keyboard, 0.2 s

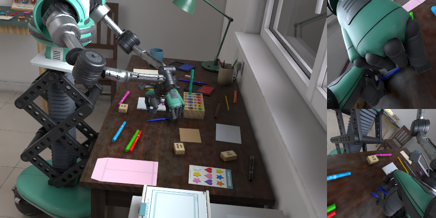R 2 738 1439, 0 100 0, -40 0 92, 1, tips 18 35 106, 19 58 107, 6 45 63, -10 43 56, -22 41 51. L 92 784 1471, 1 100 2, -39 -1 92, 0, tips 18 -39 104, 19 -58 107, 6 -43 66, -10 -41 59, -21 -41 54. Base. Camera 780, 3 44 90, 100 -8 0

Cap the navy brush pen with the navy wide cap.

R> x1 index -1 1 1 L> middle 0 0 -1
